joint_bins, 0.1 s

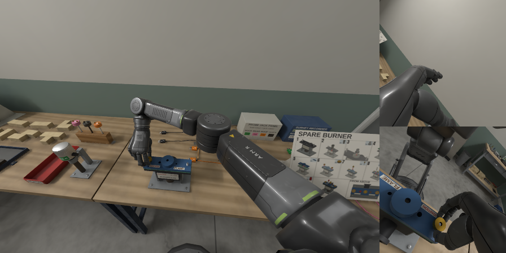R joints 86 -7 -87 39 119 -104 -112, 454 64 977, -1 0 -100, -95 30 1, 23, tips 15 27 124, 24 66 125, 6 65 125, -10 40 66, -21 39 59. L joints 24 120 35 141 -114 51 -19, 333 185 1447, 71 -70 -8, -70 -68 -19, 96, tips 15 12 123, 21 -106 124, 4 -106 125, -13 -107 122, -28 -104 102. Torso joints 327. Base. Head -15 38. Camera 84 -20 1430, 75 -21 -63, -26 -97 1

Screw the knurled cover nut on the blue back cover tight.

128 130 128 131 128 130 131 16 128 130 127 128 127 128 128 127 128 128 128 128 128 128 128 128 128 128 128 128 128 128 255 128 128 128 128 128 128 128 128 128 128 128 128 128 128 128 128 128 128 128 128 128
